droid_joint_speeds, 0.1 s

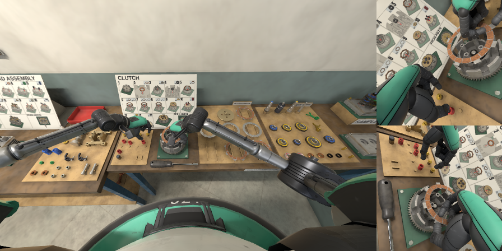R joints 33 26 -58 108 31 -73 19, 397 21 89, -6 -7 -100, 73 68 -9, 6, tips 18 31 107, 18 60 109, 7 45 63, -10 43 55, -22 42 50. L joints 45 63 -69 108 59 -40 11, 446 192 79, -1 0 -100, -80 60 1, 20, tips 15 -22 125, 15 -71 126, 6 -43 74, -10 -40 66, -22 -39 60. Torso joints 411. Base. Head -3 51. Camera 79 -4 595, 62 -3 -78, -5 -100 0

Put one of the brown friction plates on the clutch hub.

[-0.16, 0.09, 0.00, -0.04, 0.05, 0.36, -0.12, 1.00, 0.000, 0.000, 0.000, 0.000, 0.000, 0.000, 0.000, 0.000, 0.000, 0.000, 0.000, 0.000, 0.000, 0.000, 0.000, 0.00, 0.00, 0.00, 0.00, -0.01, 0.00, 0.01, 0.79, 0.000, 0.000, 0.000, 0.000, 0.000, 0.000, 0.000, 0.000, 0.000, 0.000, 0.000, 0.000, 0.000, 0.000, 0.000, 0.000, 0.000, 0.000, 0.00, 0.00, 0.00]
